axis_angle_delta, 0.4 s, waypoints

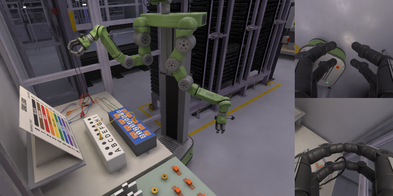R 592 -398 1310, 83 -34 -43, 0 -78 62, 0, tips 18 -5 131, 18 5 132, -18 9 131, -18 -5 132. L 10 487 667, 0 0 -100, 89 46 0, 26, tips 18 21 147, 18 -21 147, -18 -21 147, -18 21 147. Base. Camera 1159 774 1586, -65 -58 -49, -64 77 -6

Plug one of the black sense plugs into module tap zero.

right position: -0.1 -0.2 0.8; rotation: -0.56 -0.83 0.01 1.2; thumb: 0.0 0.7 -0.5; index: 0.0 -1.1 -0.7; middle: 0.0 -0.9 -0.5; ring: 0.0 1.0 -0.6
left gripper: 2.6; thumb: 0.0 0.0 0.0; index: 0.0 0.0 0.0; middle: 0.0 0.0 0.0; ring: 0.0 -0.1 0.0
base: 0.0 0.0 0.0
